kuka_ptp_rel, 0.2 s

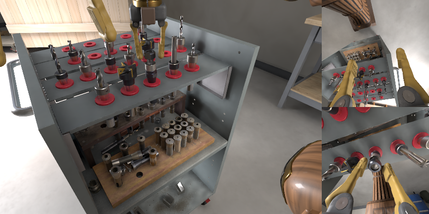R joints 108 3 75 45 -69 -92 -109, 596 -59 443, 0 0 -100, -52 -86 0, 42. L joints 155 32 49 102 -39 -87 48, 391 184 584, -3 0 -100, 0 100 0, 100. Torso joints 378. Camera 152 210 654, 65 -44 -62, -57 -82 -2

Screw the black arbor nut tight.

R: PTP_REL {A1 0.15, A2 0.26, A3 -0.19, A4 0.43, A5 0.13, A6 0.31, A7 -23.52}
R: GRIP(19.5)
L: PTP_REL {A1 -0.01, A2 -0.05, A3 0.02, A4 -0.03, A5 0.02, A6 0.00, A7 0.02}
